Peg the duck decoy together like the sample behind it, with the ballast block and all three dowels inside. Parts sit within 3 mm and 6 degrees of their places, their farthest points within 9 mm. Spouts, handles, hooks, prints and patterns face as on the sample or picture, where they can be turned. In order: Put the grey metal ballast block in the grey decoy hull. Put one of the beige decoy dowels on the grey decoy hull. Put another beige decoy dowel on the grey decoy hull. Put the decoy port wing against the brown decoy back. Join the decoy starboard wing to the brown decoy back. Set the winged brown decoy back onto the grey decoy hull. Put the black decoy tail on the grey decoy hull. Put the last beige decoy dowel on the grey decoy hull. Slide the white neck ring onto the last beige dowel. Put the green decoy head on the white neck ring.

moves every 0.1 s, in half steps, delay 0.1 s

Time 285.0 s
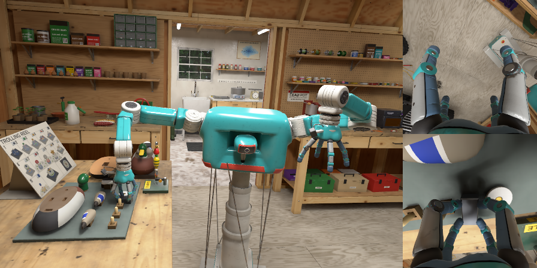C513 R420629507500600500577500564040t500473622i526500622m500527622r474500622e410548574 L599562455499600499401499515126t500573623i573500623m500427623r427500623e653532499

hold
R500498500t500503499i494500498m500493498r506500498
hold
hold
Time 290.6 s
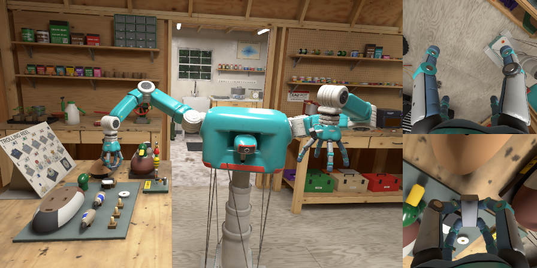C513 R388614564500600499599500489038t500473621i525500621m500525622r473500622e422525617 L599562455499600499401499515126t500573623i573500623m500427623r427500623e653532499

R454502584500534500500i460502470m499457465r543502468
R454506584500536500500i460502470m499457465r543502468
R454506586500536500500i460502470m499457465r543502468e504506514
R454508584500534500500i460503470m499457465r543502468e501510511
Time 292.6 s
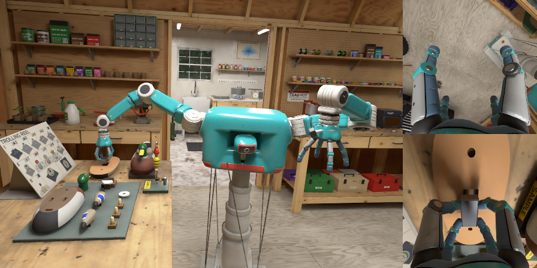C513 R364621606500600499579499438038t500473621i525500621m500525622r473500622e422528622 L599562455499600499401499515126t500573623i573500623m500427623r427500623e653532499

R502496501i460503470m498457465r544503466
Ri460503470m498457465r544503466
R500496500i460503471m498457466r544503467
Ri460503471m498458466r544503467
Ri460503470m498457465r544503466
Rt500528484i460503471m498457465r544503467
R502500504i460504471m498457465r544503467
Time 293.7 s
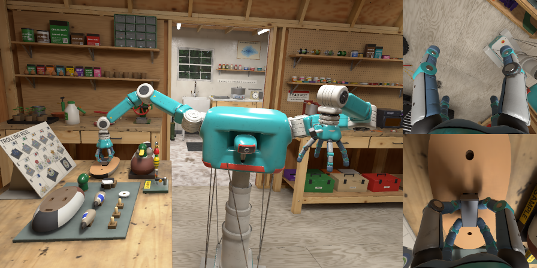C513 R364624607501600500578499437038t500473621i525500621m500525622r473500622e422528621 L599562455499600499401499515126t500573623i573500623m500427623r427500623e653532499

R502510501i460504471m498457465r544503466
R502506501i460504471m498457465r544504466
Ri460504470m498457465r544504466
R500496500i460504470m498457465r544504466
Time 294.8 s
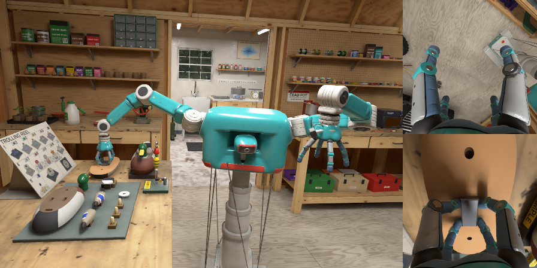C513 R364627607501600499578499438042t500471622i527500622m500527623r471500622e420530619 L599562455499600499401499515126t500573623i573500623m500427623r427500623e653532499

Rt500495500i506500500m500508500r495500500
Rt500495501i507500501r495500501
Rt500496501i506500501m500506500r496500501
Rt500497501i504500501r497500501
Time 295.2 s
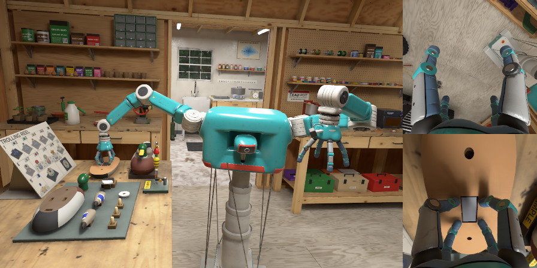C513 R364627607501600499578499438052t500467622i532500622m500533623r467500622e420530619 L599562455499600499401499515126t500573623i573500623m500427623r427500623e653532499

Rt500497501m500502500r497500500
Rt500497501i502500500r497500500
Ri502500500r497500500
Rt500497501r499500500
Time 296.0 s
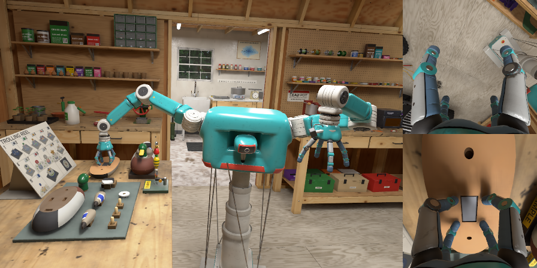C513 R364627607501600500578499438059t500464623i536500623m500536623r463500623e421529620 L599562455499600499401499515126t500573623i573500623m500427623r427500623e653532499

R513478472t500499500
R525474448t500501499
R536474429t500504499i497500500m500497500r504500500
R542474418t500508498i490500498m500490498r510500498e508484499
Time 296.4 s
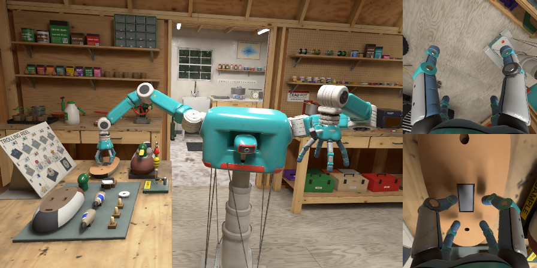C513 R368623599501600499578499438060t500463623i536500623m500536623r464500623e423526620 L599562455499600499401499515126t500573623i573500623m500427623r427500623e653532499

R543474414t500504499i495500499m500495499r505500499e505490497
R543478414t500513496i482500494m500482494r518500494e499494492
R543482414t500500501i499500500m500499500r501500500
R543484411t500506499i491500498m500490498r510500498
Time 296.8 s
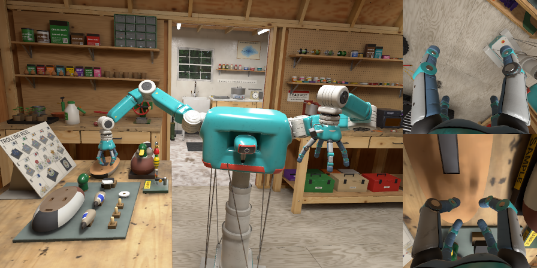C513 R376618582500600499578499438044t500470621i528500621m500528621r472500621e423524619 L599562455499600499401499515126t500573623i573500623m500427623r427500623e653532499

R545488412t500497502i504500503m500504503r496500503
R545490412i505500503m500506503r494500503
R543490414500500500500t500498501i503500502m500503502r497500502
R542492415t500504499i494500498m500494498r506500498
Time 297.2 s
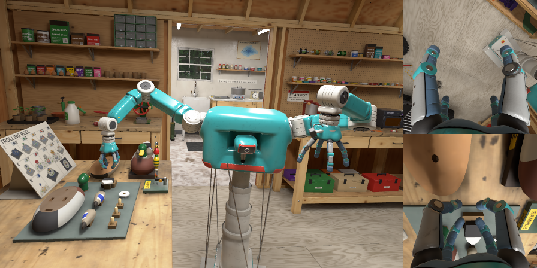C513 R387616560501600499578499438042t500471622i527500623m500527623r473500623e420525612 L599562455499600499401499515126t500573623i573500623m500427623r427500623e653532499

R536494426t500501500i497500499m500497499r503500499
R526494444t500508498i488500496m500488496r512500496
R517494467t500500501i500500501m500500501r499500501
R509496486t500499501i505500502m500505502r495500502
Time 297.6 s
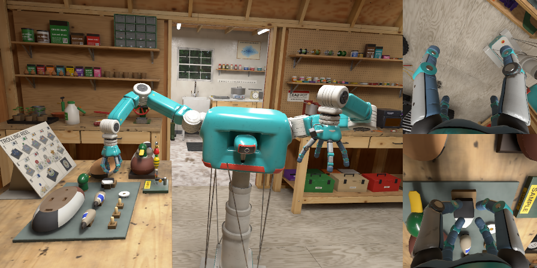C513 R394615546501600499578499438030t500476621i520500620m500520621r481500621e416529607 L599563455499600499401499515126t500573623i573500623m500427623r427500623e653532499

hold
Rt500498501
hold
hold
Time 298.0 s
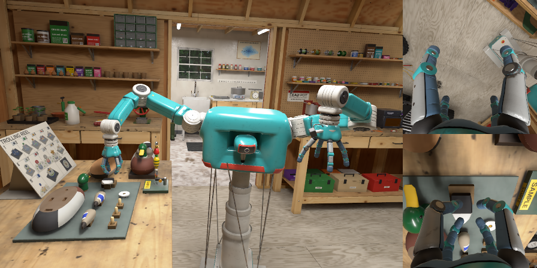C513 R395615545501600499578499438039t500474623i526500623m500526623r474500623e416529606 L599562455499600499401499515126t500573623i573500623m500427623r427500623e653532499

Rr499500500
hold
hold
R500498503 B504500501
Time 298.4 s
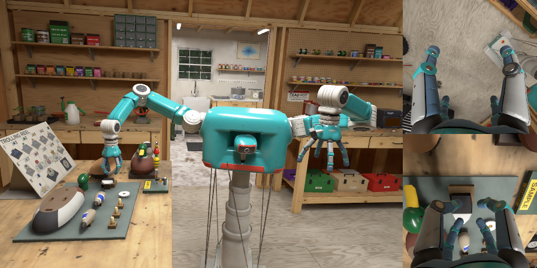C513 R395615545501600499578499438040t500473623i527500623m500526623r473500623e416529606 L599562455499600499401499515126t500573623i573500623m500427623r427500623e653532499

B517500502
B532500504
B542500505
B544500506
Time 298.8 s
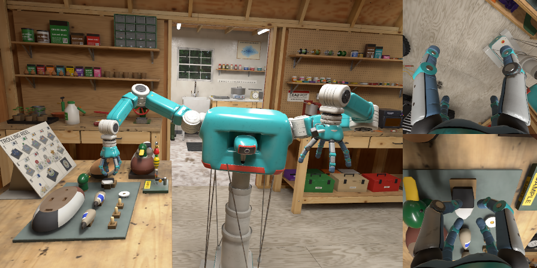C513 R393615536501600499578499438040t500473623i527500623m500526623r473500623e414529594 L598562446499600499401499515126t500573623i573500623m500427623r427500623e652532488

B537500506
B524501503
hold
hold
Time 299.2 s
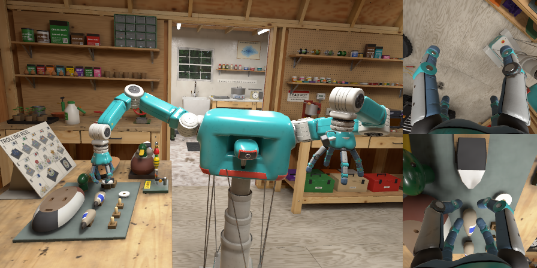C513 R392615519501600500579499439040t500473623i527500623m500526623r473500623e413529582 L599563433499600499401499513126t500573623i573500623m500427623r427500623e652532479

hold
hold
hold
hold
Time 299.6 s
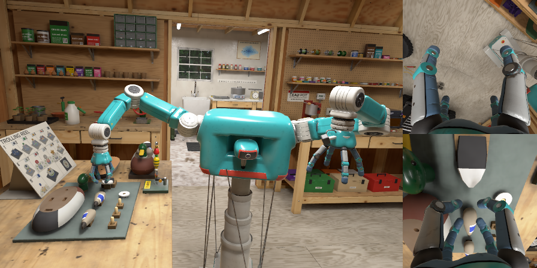C513 R392615519501600499579499439040t500473623i527500623m500526623r473500623e413529581 L598563433499600499401499513126t500573623i573500623m500427623r427500623e652532479

hold
hold
hold
hold
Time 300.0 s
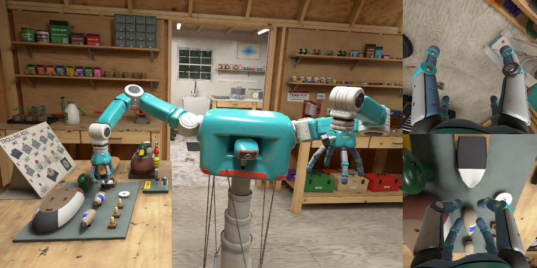C513 R392615520501600499579499439040t500473623i527500623m500526623r473500623e413529581 L598562433499600499401499513126t500573623i573500623m500427623r427500623e651532478

R510496482 B500500500
R522496461t500501500
R533498436t500506498i493500498m500493498r508500498
R542498418t500504500i497500500m500497500r503500500
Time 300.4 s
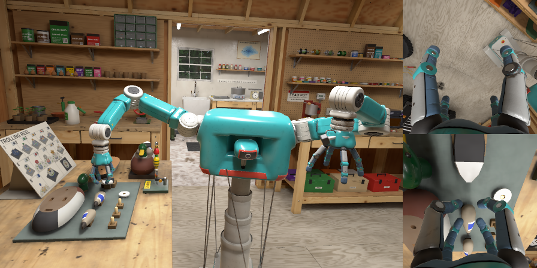C513 R395615514501600499579499439039t500473623i527500623m500526623r473500623e411532577 L598562433499600499401499513126t500573623i573500623m500427623r427500623e651532478

R547498409500502500500t500507498i491500497m500491497r509500497
R546496408t500514494i480500491m500480491r520500491
R547496409t500501500i498500500m500498500r503500500
R547496409502500501500t500507497i491500496m500490496r510500496
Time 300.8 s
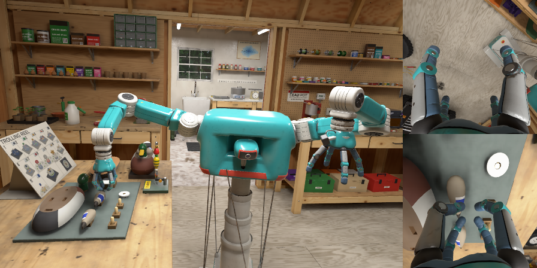C513 R404615497501600499579499438021t500482621i517500620m500517620r483500620e407539566 L598562433499600499401499513126t500573623i573500623m500427623r427500623e651532478

R546496411t500495504i508500505m500508505r492500505
R547498409499502502500t500502499i496500499m500496499r504500499
R546498411t500497503i505500504m500506504r494500504e516528412
R544496417t500505498i493500497m500493497r507500497
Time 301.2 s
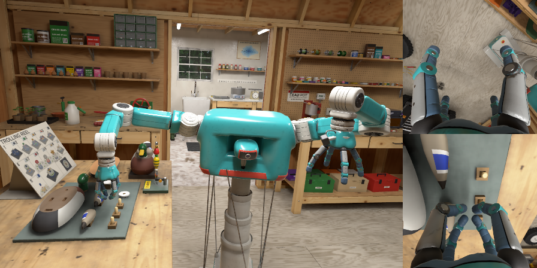C513 R415615475500600500578500437016t500484621i514500620m500513620r487500620e409550543 L598562433499600499401499513126t500573623i573500623m500427623r427500623e651532478

R535496433t500498502i504500503m500505503r495500503
R523498457
R511496478
R505496494500500500500i503500501r497500501
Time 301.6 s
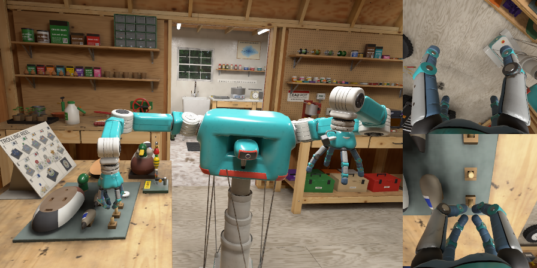C513 R422615462500600500578500437020t500483623i516500623m500516623r484500623e412552533 L598563433499600499401499513126t500573623i573500623m500427623r427500623e651532478

R503498500
R501498498
hold
hold
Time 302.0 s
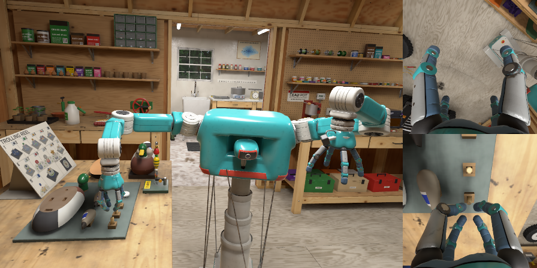C513 R422615461500600500578500437022t500482623i518500623m500518623r482500623e413553532 L598562433499600499401499513126t500573623i573500623m500427623r427500623e651532478

R500496503
hold
hold
R500512503
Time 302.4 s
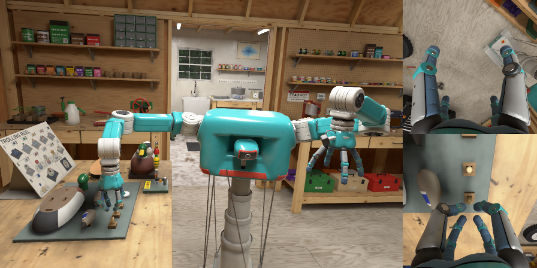C513 R422615461500600500578500437022t500482623i518500623m500518623r482500623e412553532 L598562433499600499401499513126t500573623i573500623m500427623r427500623e651532478

R497528503500498500500
R497540503500496500500
R499542502t500504500i496500500m500496500r504500500
R502534501t500505500i495500500m500495500r505500500
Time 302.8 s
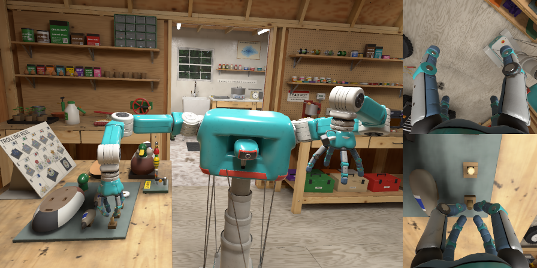C513 R422623461500600500579500439021t500483623i518500623m500518623r482500623e413556532 L598562433499600499401499513126t500573623i573500623m500427623r427500623e651532478

R502522501t500505500m500495500r505500500
R500510503t500505500i495500500m500494500r506500500
Rt500502499i496500498m500496498r504500498
Rt500509495i486500493m500486492r514500492
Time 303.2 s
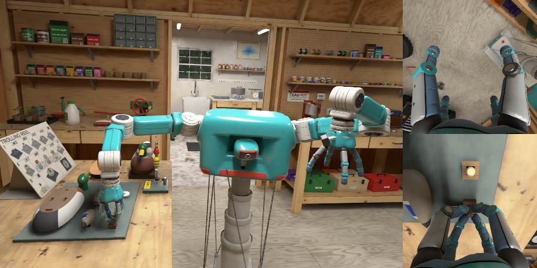C513 R422627461500600500579500439010t500489623i512500623m500512623r488500623e413557531 L598562433499600499401499513126t500573623i573500623m500427623r427500623e651532478

Rt500500501i495500500m500499500r501500500
Rt500505497i492500496m500491496r509500496
Rt500513492i481500488m500480488r520500488
Rt500521485i472500477m500470477r530500477
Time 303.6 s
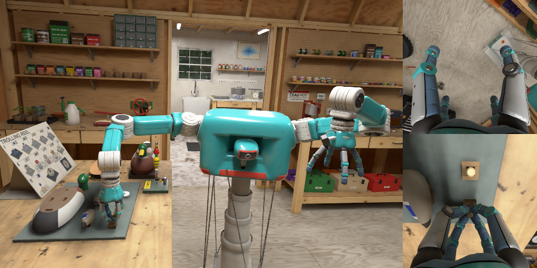C513 R422627461500600500579500439006t500490622i510500622m500510623r490500623e413557531 L598562433499600499401499513126t500573623i573500623m500427623r427500623e651532478

Rt500520487i473500479m500472478
Rt500519487r528500478
hold
hold
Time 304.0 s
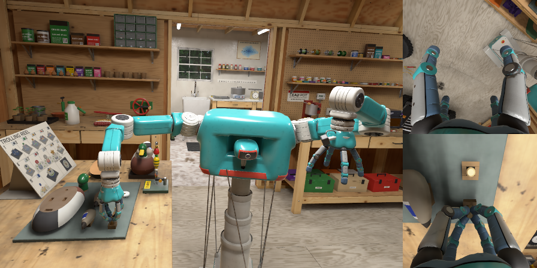C513 R422627461500600500579500439005t500491622i509500622m500509622r490500622e413557531 L598562433499600499401499513126t500573623i573500623m500427623r427500623e651532478

R499478502
R499462504
R492458516
R482464531
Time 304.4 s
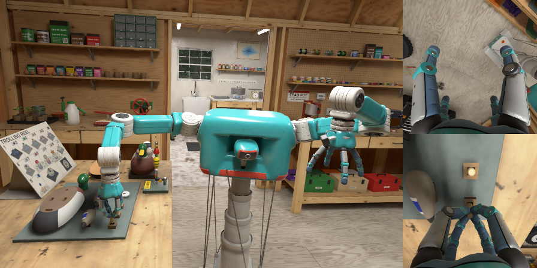C513 R421621462500600500579500439005t500491622i509500622m500509622r490500622e412555533 L598563433499600499401499513126t500573623i573500623m500427623r427500623e651532478

R465462551
R455460569
R450460578
R448466581
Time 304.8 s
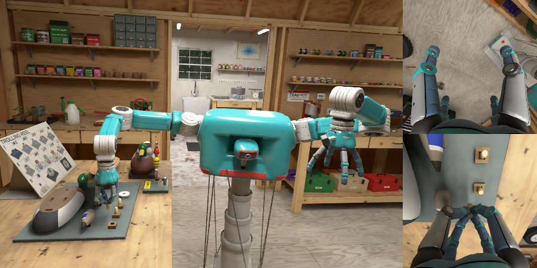C513 R412613475500600500579500439005t500491622i509500622m500509622r490500622e408548547 L598562433499600499401499513126t500573623i573500623m500427623r427500623e651532478

R445470582
R444476583
R445480584
R445484584
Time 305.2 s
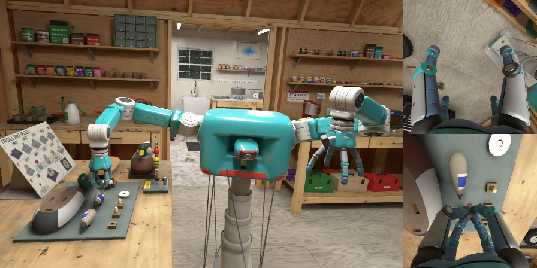C513 R402609491500600500579500439005t500491622i509500622m500509622r490500622e407542560 L598562433499600499401499513126t500573623i573500623m500427623r427500623e651532478

R445488584
R447490579
R457492563502500501500
R470494545
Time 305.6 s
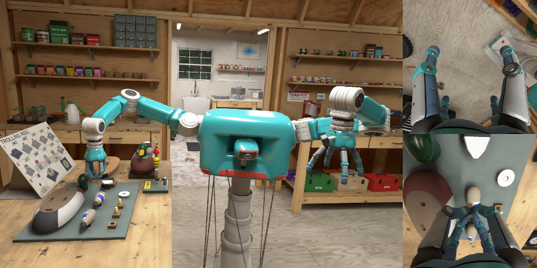C513 R389606509500600500579500439005t500491622i509500622m500509622r490500622e410532575 L598562433499600499401499513126t500573623i573500623m500427623r427500623e651532478

R485496524
hold
R499498502
hold
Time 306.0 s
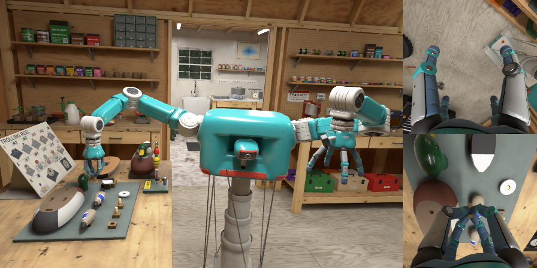C513 R387606512499600501579501439005t500491622i509500622m500509622r490500622e411531577 L598562433499600499401499513126t500573623i573500623m500427623r427500623e651532478

hold
B494500500
B482500500
B470500499
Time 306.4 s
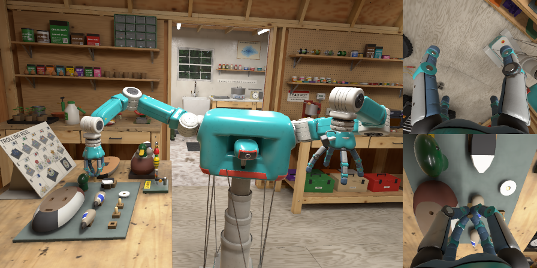C513 R387607514500600501579501439005t500491622i509500622m500509622r490500622e411531580 L599563436499600500401499513126t500573623i573500623m500427623r427500623e652532482

B459500498
B450500497
B442500496
B438500496
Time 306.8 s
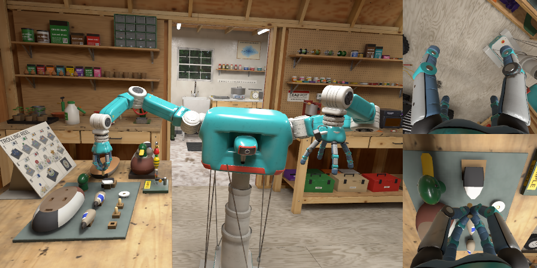C513 R390606536499600501579501439005t500491622i509500622m500509622r490500622e414531602 L601563457499600499401499514126t500573623i573500623m500427623r427500623e654532502

B436500496
B436500496
B439500496
B446500496
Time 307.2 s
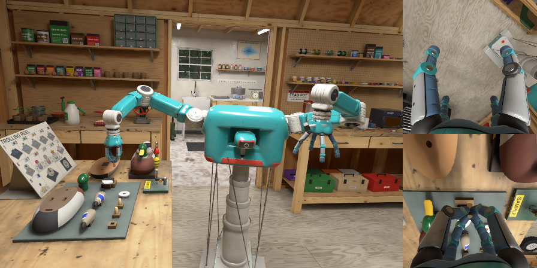C513 R394606565499600500578501438005t500491622i509500622m500509622r490500622e418531629 L604562484499600499401499514126t500573623i573500623m500427623r427500623e658532528

B455500496
B465500496
B477500497
hold
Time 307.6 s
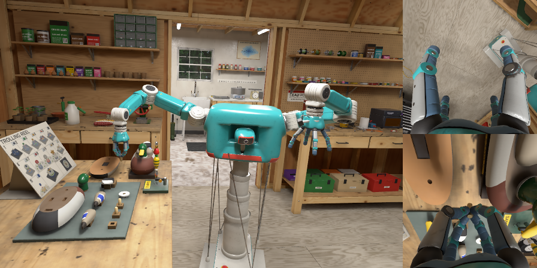C513 R395606580499600500578501437005t500491622i509500622m500509622r490500622e420531643 L605562498499600499401499515126t500573623i573500623m500427623r427500623e659532541

hold
hold
hold
hold
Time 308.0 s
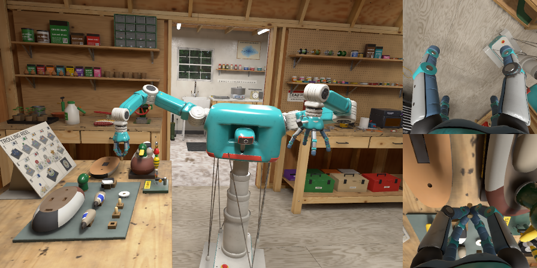C513 R395606581500600501578501437005t500491622i509500622m500509622r490500622e420531646 L605563498499600499401499515126t500573623i573500623m500427623r427500623e659532543

hold
Rm499473479
hold
hold
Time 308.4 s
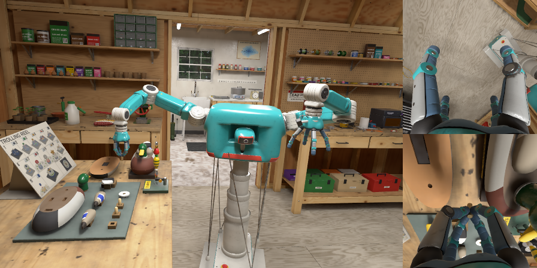C513 R395606581499600501578501437005t500491622i509500622m500509622r490500622e420531646 L605563498499600499401499515126t500573623i573500623m500427623r427500623e659532543

hold
R486500520 B500500500
R470504542
R455508567
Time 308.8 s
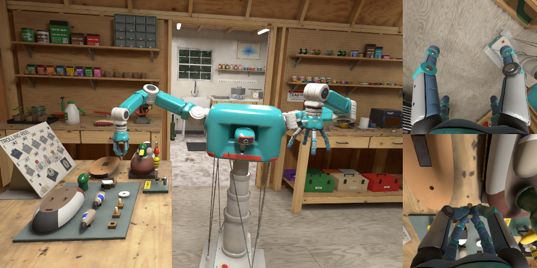C513 R393606584499600501578501437005t500491622i509500622m500509622r490500622e421531647 L605563498499600499401499515126t500573623i573500623m500427623r427500623e659532543

R445514582t500518488i473500479m499473479
R438516589500498500500m499473479
R437516591m499473479
R437516591m499473479
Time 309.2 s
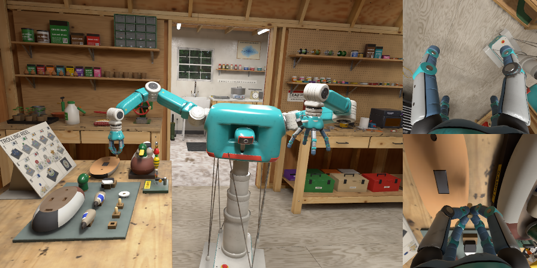C513 R381610601500600501578501438005t500491622i509500622m500509622r490500622e423527652 L605562499499600499401499515126t500573623i573500623m500427623r427500623e659532543

R438518589m499473479
R437516588500498500500m499473479
R441514583m499473479
R452510567m499473479
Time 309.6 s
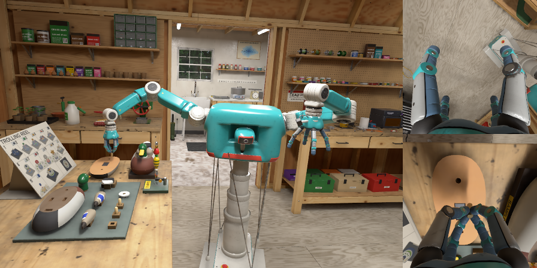C513 R368614621500600501579501438005t500491622i509500622m500509622r490500622e424527653 L605562499499600499401499515126t500573623i573500623m500427623r427500623e659532543

R469506547m499473479
R483502527m499473479
R493500512m498473479
Ri473499479m498473479r528499478
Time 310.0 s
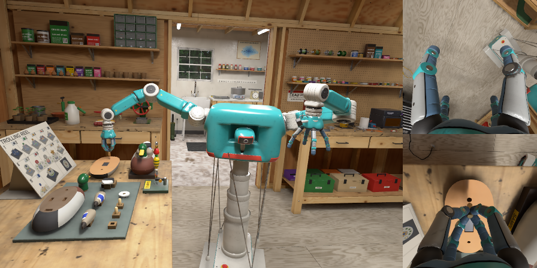C513 R362615629500600501579501439005t500491622i509500622m500509622r490500622e422530652 L605562499499600499401499515126t500573623i573500623m500427623r427500623e659532543

Ri473499479m498473479r528499478
Ri473499479m498473479r528499478
Ri473499479m498473479r528499478
Ri473499479m498473479r528499478
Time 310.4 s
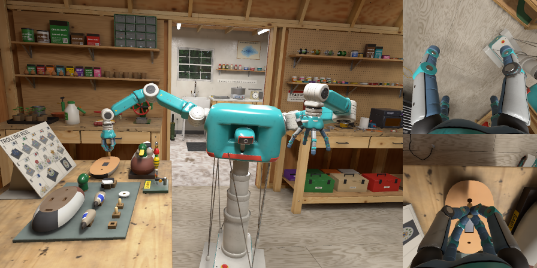C513 R362615629500600501579501439005t500491622i509500622m500509622r490500622e422530652 L605562499499600499401499515126t500573623i573500623m500427623r427500623e659532543

Ri473499479m498473479r528499478
Ri473499479m498473479r528499478
Ri473499479m498473480
R499500502t499522484i469499473m498469473r532499472
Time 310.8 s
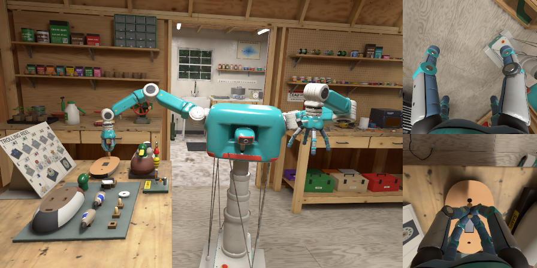C513 R362615629500600501579501439005t500491622i509500622m500509622r490500622e422530652 L605562499499600499401499515126t500573623i573500623m500427623r427500623e659532543

R499510504498502499500t499528477i463500461m499462462r538500460
R499520504497504497500t499528476i462500460m499462460r539500459
R500522503i462500460m499462460
R500518503m499462460
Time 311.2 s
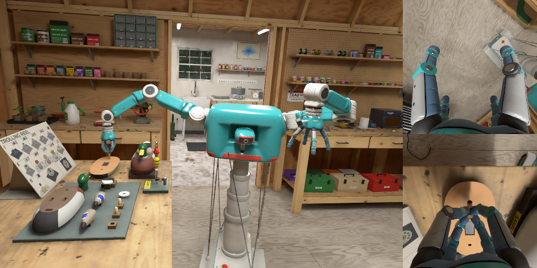C513 R361619630501600500578499437004t500491621i509500621m500509622r491500622e421531651 L605562499499600499401499515126t500573623i573500623m500427623r427500623e659532543

R500516500t499528476m499461460
R500514500t499528476i462500459m499461459
Rt499528476m499461459
Rm499461460
